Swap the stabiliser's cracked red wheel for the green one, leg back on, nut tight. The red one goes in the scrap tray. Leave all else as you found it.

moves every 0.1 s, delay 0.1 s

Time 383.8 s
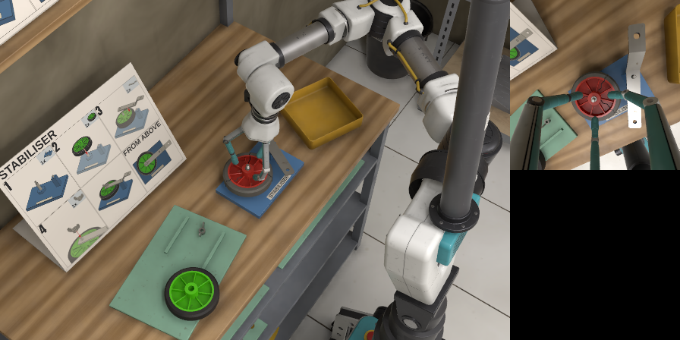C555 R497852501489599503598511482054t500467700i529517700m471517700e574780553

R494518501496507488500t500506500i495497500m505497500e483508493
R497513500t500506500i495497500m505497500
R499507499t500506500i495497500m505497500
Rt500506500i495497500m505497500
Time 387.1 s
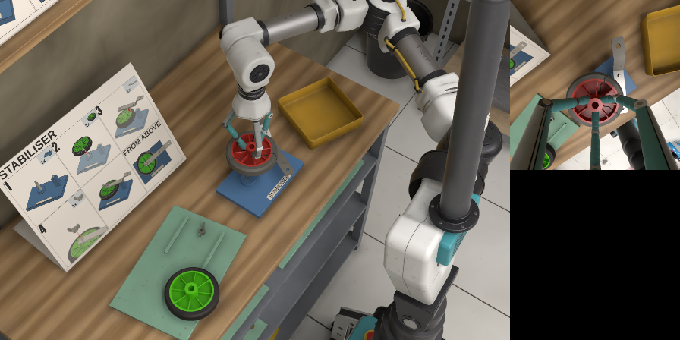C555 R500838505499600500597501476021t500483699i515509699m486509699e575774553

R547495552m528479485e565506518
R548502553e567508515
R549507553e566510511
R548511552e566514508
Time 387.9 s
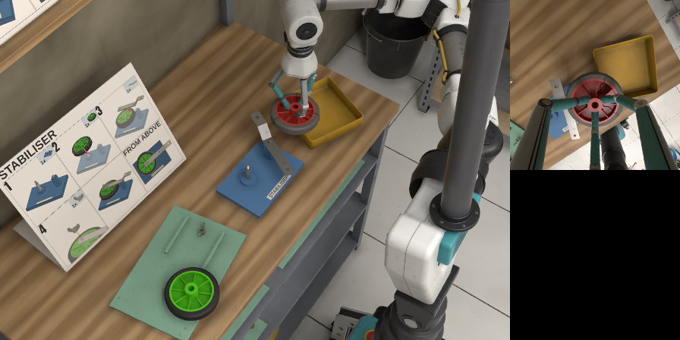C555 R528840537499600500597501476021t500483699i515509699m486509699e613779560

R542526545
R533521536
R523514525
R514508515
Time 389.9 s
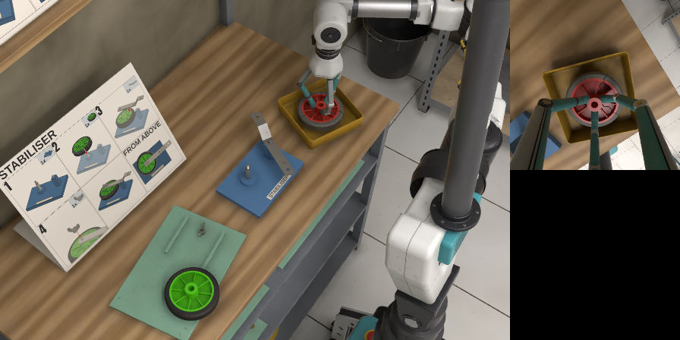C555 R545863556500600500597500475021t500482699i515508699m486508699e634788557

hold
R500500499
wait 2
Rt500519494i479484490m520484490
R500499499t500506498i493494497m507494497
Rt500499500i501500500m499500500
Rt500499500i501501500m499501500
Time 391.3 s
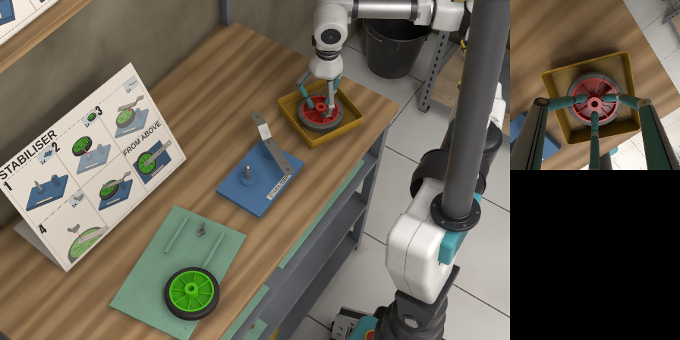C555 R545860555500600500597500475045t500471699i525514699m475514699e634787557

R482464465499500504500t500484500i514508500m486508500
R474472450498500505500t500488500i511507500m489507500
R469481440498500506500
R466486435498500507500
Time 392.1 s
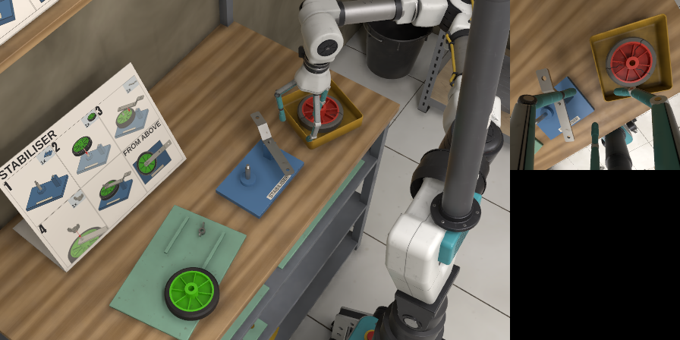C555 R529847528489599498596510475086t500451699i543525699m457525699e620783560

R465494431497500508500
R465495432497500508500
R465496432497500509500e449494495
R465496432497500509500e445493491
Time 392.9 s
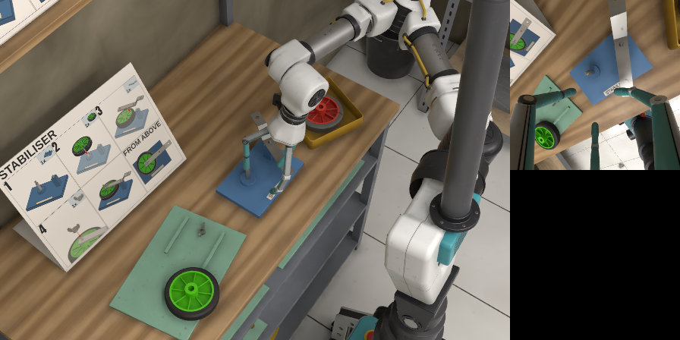C555 R506845487473596493593525474086t500451699i543525699m457525699e586778557

R465500431497500509500
R465501431497500509500e440496469
R465502431497500508500e441497466
R466503431498500508500
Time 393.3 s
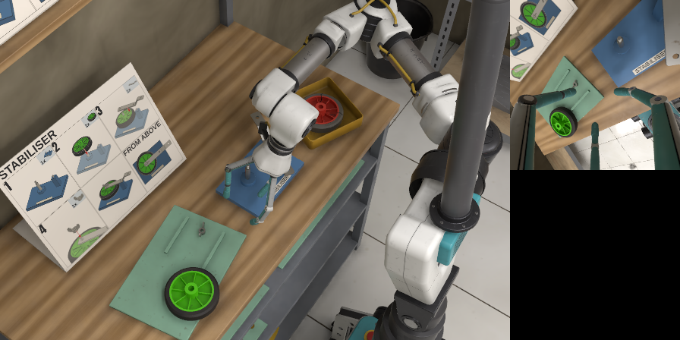C555 R494845467464593490591532473086t500451699i543525699m457525699e565777549

R466504432498500508500
R466505432498500509500
R466505434497500509500
R468505437497500508500
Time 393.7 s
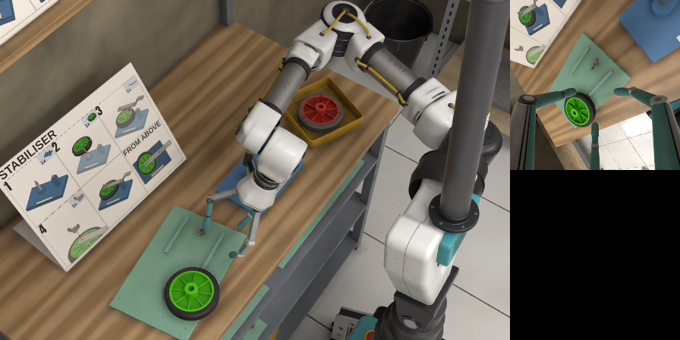C555 R482846446457590488588538472086t500451699i543525699m457525699e547776536

R475504450498500507500e468504464
R483502463
R490500477
R494500486499500502500
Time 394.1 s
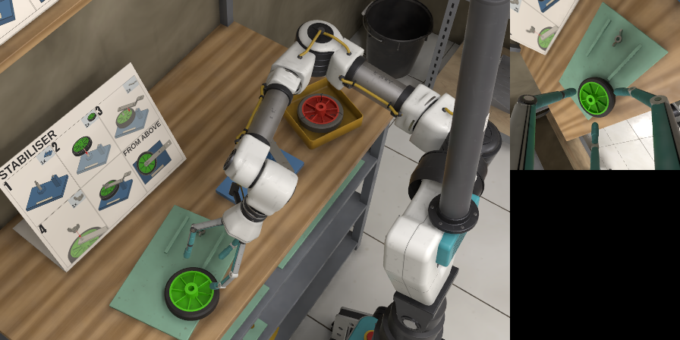C555 R473847430451586487585544471086t500451699i543525699m457525699e534778524

R496500492
R498501495
hold
R500500497
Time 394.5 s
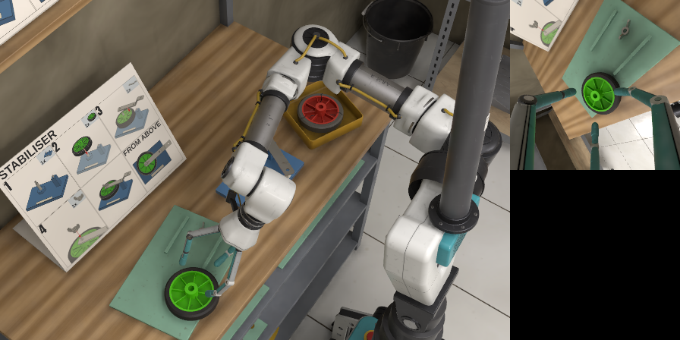C555 R471848426450585486584545471086t500451699i543525699m457525699e533778521

R500500498
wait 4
R500500498
hold
hold
R499501498501500498500t500505500i496497500m504497500
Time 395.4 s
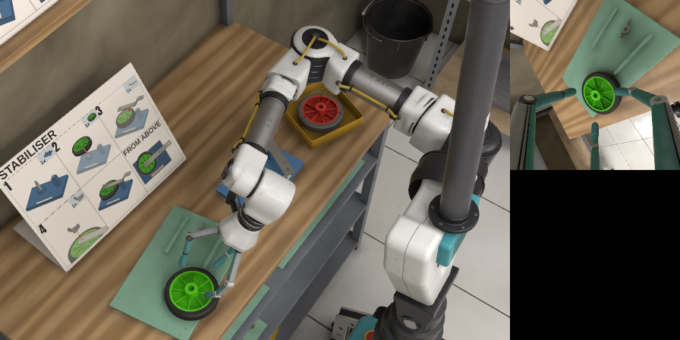C555 R471848426450585486584545471086t500451699i543525699m457525699e532778521

R497502498502500496500
R493505496504500491500t500505500i496497500m504497500
R489508495505499486500t500505500i496498500m504498500
R485510494506499482500t500505500i496498500m504498500
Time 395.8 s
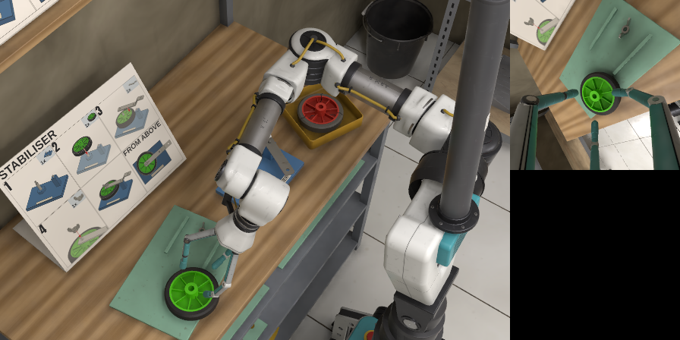C555 R470850426456589488588540472074t500457699i538522699m462521699e530778518

R484512493506499479500t500505500i496498500m504498500
R484513492506500478500t500505500i496498500m504498500
R484514492506500478500t500505500i496498500m504498500
R485516492506500479500t500505500i496498500m504498500
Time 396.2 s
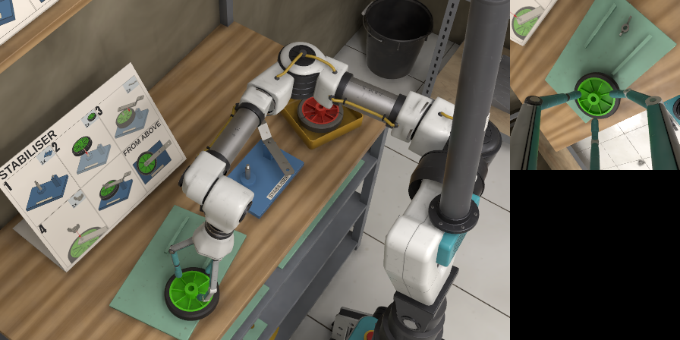C555 R466854424477597494595520475062t500464700i533519699m467519699e524781507

R487517493506500480500t500505500i496498500m504498500
R490517494505500484500t500505500i496498500m504498500
R494516496504500488500t500505500i496498500m504498500
Rt500505500i496498500m504498500
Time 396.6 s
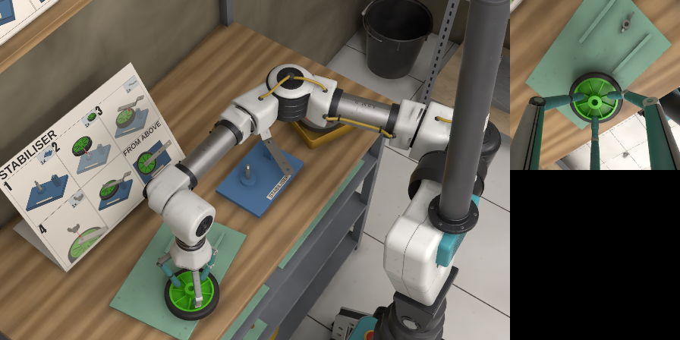C555 R463860423496600499597503475051t500470700i528517699m472517699e518784496

R500506499t500505500i496497500m504497500
Rt500505500i496497500m504497500
Rt500505500i496497500m504498500
R500499499500500500500t500505500i496498500m504498500
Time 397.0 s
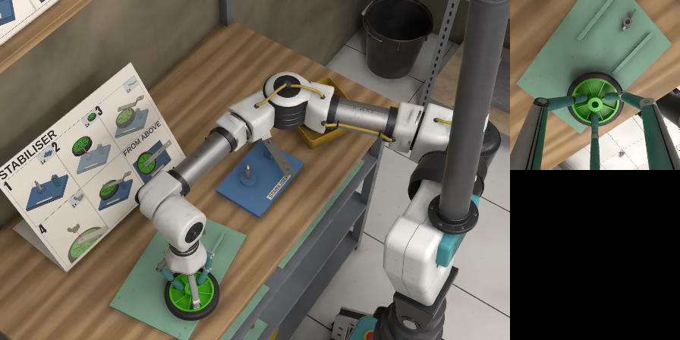C555 R464862423499600500597501475040t500476699i524514699m476514699e518785494

Rt500505500i496498500m504498500
Rt500505500i496498500m504498500
R501499499t500505500i496498500m504498500
Rt500499500i496498500m504498500
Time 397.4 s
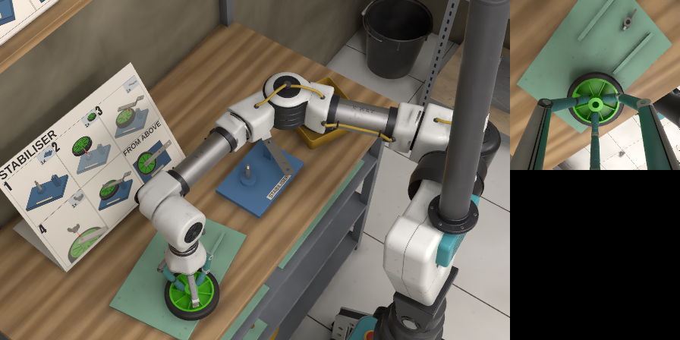C555 R463862423499600500597501475028t500482700i519511699m482511699e518785494

Ri496498500m504498500
Ri501500500m504498500
Rm500499500
Rt500510497i488493496m511494496
Rt500520494i476487491m522487491
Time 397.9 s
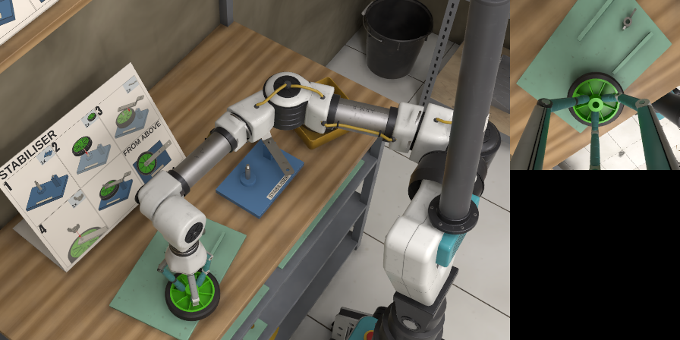C555 R464862423499600500597501476025t500482699i518510699m484509699e518785494

Rt500522492i472485488m526485488
Rt500516494i478488491m521488491
R501498499m522487491
R501490499
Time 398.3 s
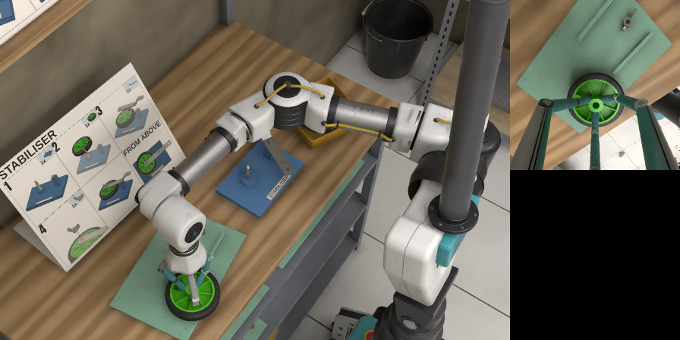C555 R463862423499600500597501475022t500484698i516509699m485509699e518785494

R501481502t500515495
R506470515
R513464531
R520466548t500516495i477488491m524486490
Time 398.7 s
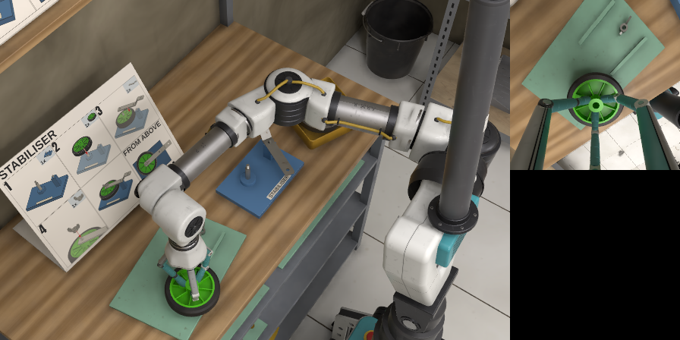C555 R464856425499600500597501475022t500484698i516509699m485509699e518783495

R525471560t500518494i474486489m527484488
R528477568t500521492i471485487m530483486
R530482570t500522492i469484486m531482485
R530484571
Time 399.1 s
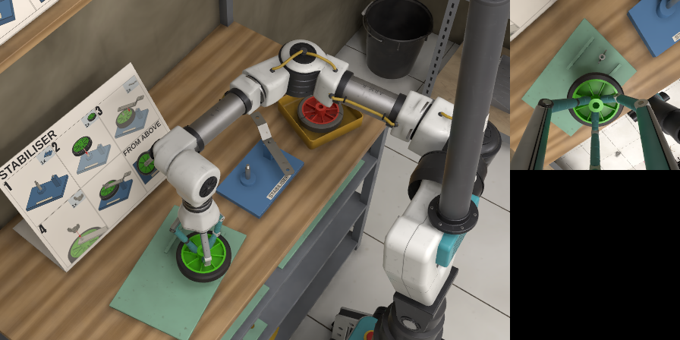C555 R471848443499600500597501475021t500485698i516509699m485509699e526778511

R531486571
R530488572501500500500
R530490572
R530491572
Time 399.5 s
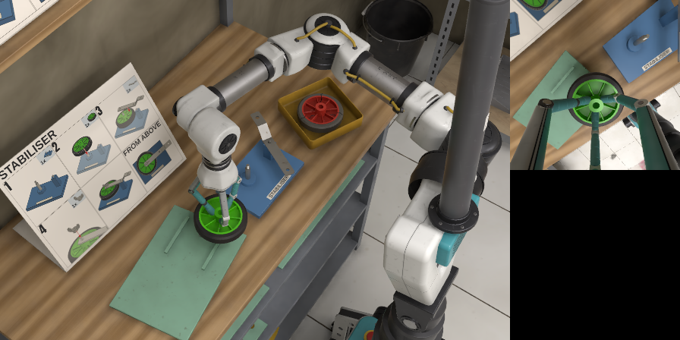C555 R481844465498600500597502475021t500485698i516509699m485509699e539777529

R530492571
R529494570e556500541
R528495567t500521492i469485486
R523495554
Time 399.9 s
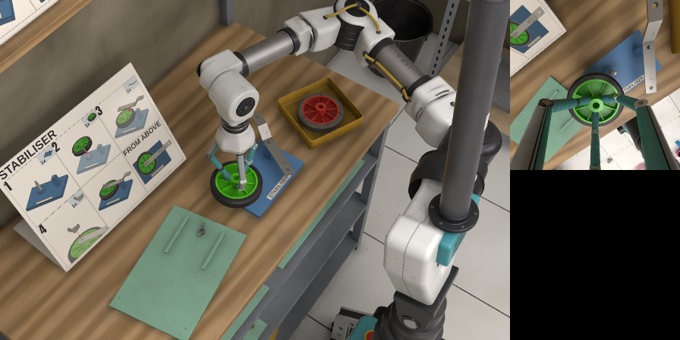C555 R491842490498600500597502476021t500485698i516509699m485509699e560777546

R517495540
R510496524
R506497514
hold
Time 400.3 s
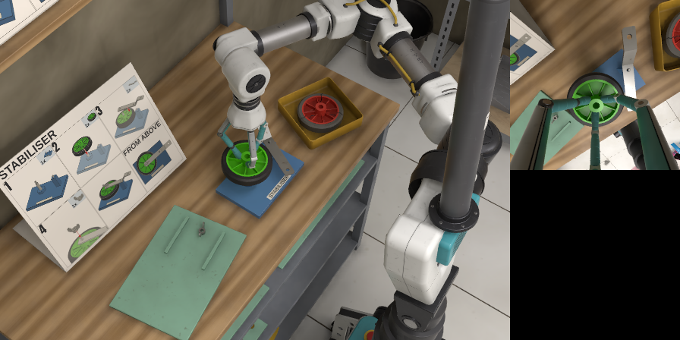C555 R495841500498600500597502476021t500485698i516509699m485509699e569777551

R502499502
R501500500501500500500
Ri468485486
R500500498
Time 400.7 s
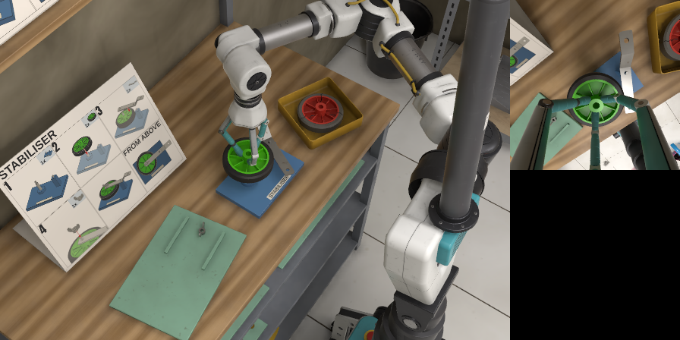C555 R496841501498600500597502476021t500485698i516509699m485509699e570777551

hold
hold
hold
hold
R499501500498500498500
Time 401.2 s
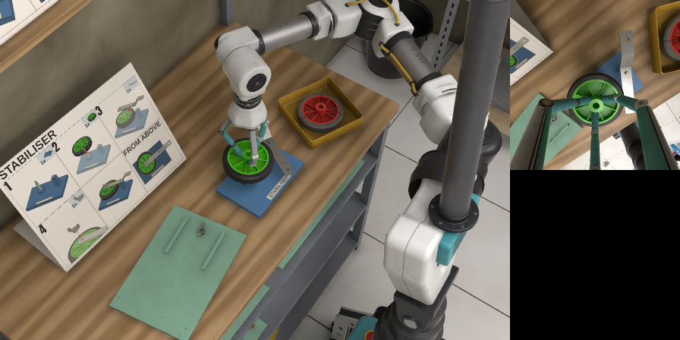C555 R496842501498600501597502476021t500485698i515510699m485509699e569777551

R498502500497500496500
R498505501497500496500t499520493i468485486m531483485
R499506500
R500506499
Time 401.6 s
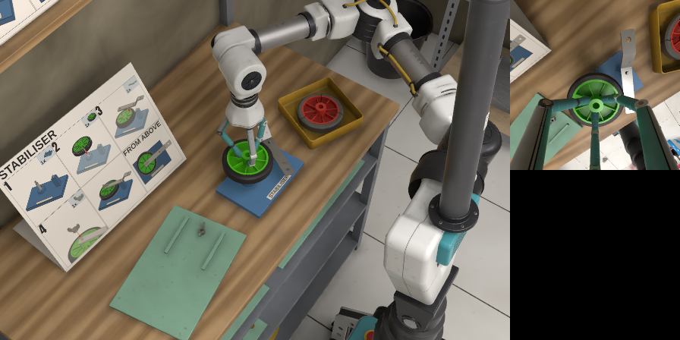C555 R495843502502600498597498476021t500485698i515510699m485509699e568779551

R500506499500500499500
R500506499
R500506499
R500506498
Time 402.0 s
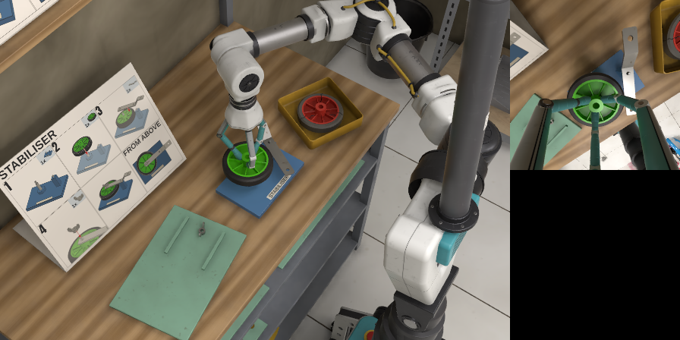C555 R495845502503600498597497476021t500485698i515510699m485509699e568780551

R501506498
R501506498
R500506499
R500506499
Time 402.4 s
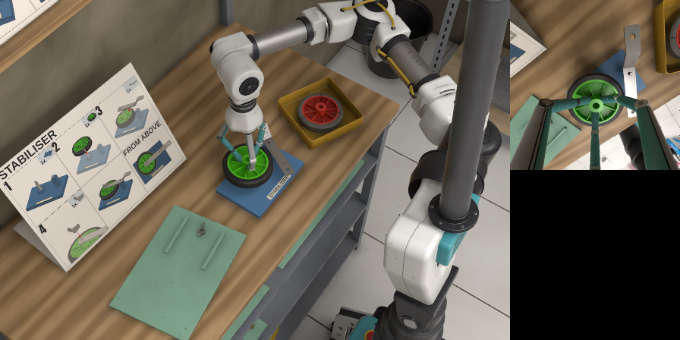C555 R495848502503600498597497476021t500485698i515510699m485509699e568781551

R500506499
R500506498
R501506498
R501506498
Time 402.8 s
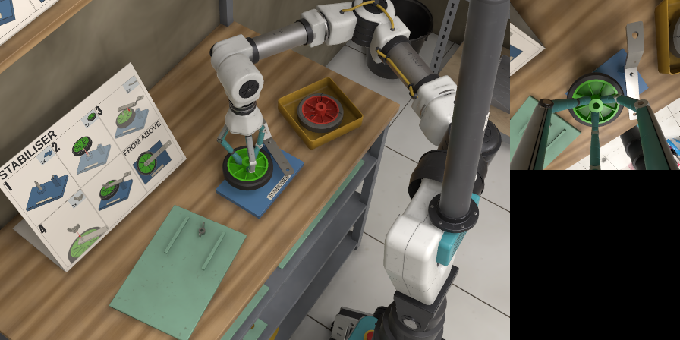C555 R495850502503600498597497476021t500485698i515510699m485509699e568782551

R501506498
R500506499t499519494i468486486m532483485
R500506499
R500506499
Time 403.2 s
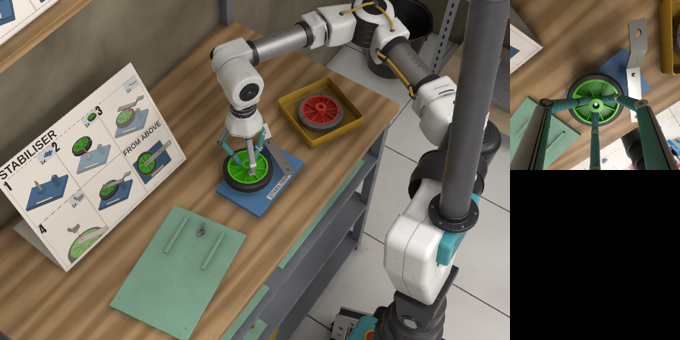C555 R495852502503600498597497476021t500485698i515510699m485509699e568783551

R500506498
R501506498
R501506498
R501506499
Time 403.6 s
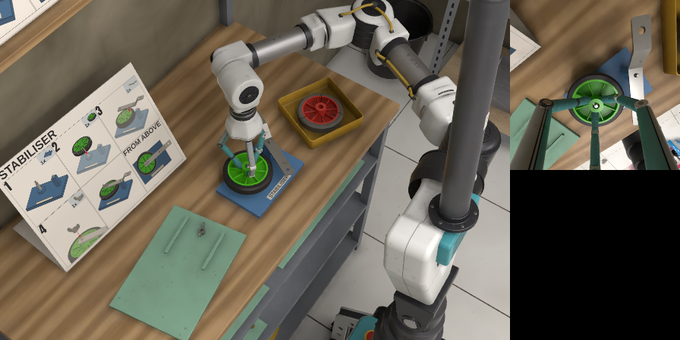C555 R495854502503600498597497476021t500485698i515510699m485509699e568784551

R500506499
R500506498
R500506498
hold
